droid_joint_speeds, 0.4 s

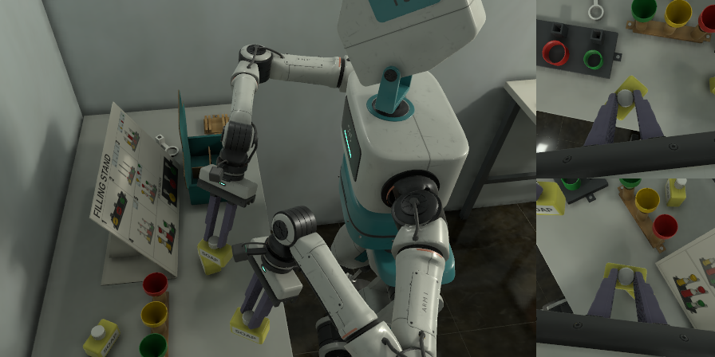R joints 96 9 -90 95 -98 68 31, 461 126 152, 24 37 -90, 84 -54 0, 28. L joints 66 76 -49 137 -102 103 80, 379 333 164, 31 14 -94, 41 -91 0, 27. Torso joints 322. Base. Camera 363 805 1041, -3 -70 -71, -100 4 0

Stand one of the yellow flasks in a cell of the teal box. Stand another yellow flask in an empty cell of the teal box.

[0.17, 0.62, -0.06, 0.60, -0.06, 0.12, 0.59, 0.83, 0.04, -0.01, 0.03, 0.01, 0.05, 0.06, 0.01, 0.83, -0.005, 0.000, 0.000, 0.000]
